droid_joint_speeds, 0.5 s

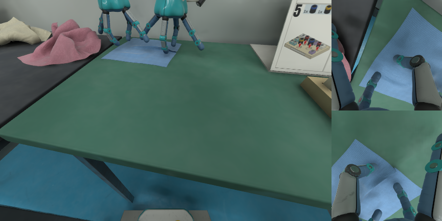R joints 86 9 -66 42 77 -87 -108, 572 -13 799, 1 1 -100, -92 40 -1, 44, tips 0 -30 124, 95 0 109, 0 27 123, -96 0 108. L joints 85 25 -74 47 -92 84 9, 611 140 806, 0 -2 -100, 87 -49 1, 36, tips 0 25 123, 96 0 108, 0 -25 123, -96 0 108. Torso joints 351. Base. Head 0 46. Camera 159 0 942, 69 0 -72, 0 -100 0

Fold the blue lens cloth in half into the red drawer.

[-0.02, 0.05, 0.00, 0.16, -0.01, -0.03, 0.10, 0.69, 0.000, 0.004, 0.000, 0.000, 0.000, 0.000, 0.000, 0.000, 0.000, 0.000, 0.000, 0.000, 0.00, 0.00, 0.00, 0.00, 0.00, 0.00, 0.00, 0.71, 0.000, 0.000, 0.000, 0.000, 0.000, 0.000, 0.000, 0.000, 0.000, 0.000, 0.000, 0.000, 0.000, 0.000, 0.000, 0.000, 0.00, 0.00]
